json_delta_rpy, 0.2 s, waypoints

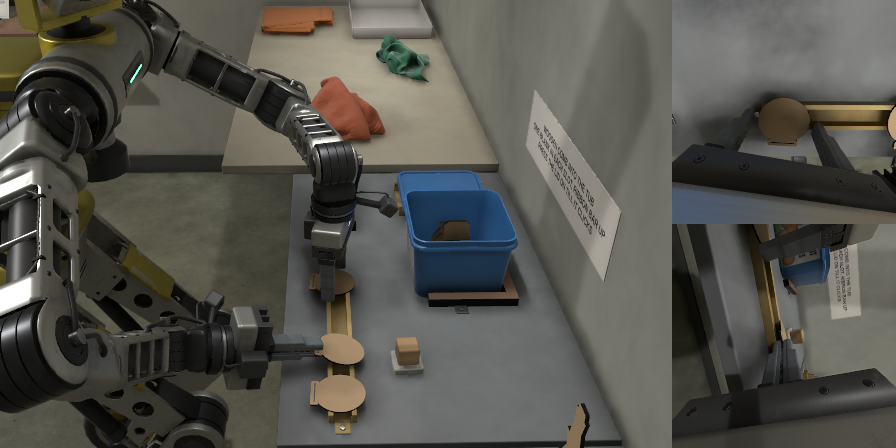R 367 -230 32, 94 26 -22, 21 6 97, 1. L 400 -57 28, 0 0 -100, -22 -98 0, 81. Base. Camera 382 -999 716, 2 85 -53, 100 -2 0

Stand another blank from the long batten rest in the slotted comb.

{"right": {"position": {"x": -0.4, "y": -0.2, "z": 0.2}, "rotation": {"roll": 0.4, "pitch": 0.2, "yaw": 0.3}, "grip": 0.00}, "left": {"position": {"x": 0.0, "y": 0.0, "z": 15.0}, "rotation": {"roll": 0.1, "pitch": 0.5, "yaw": 0.1}}}
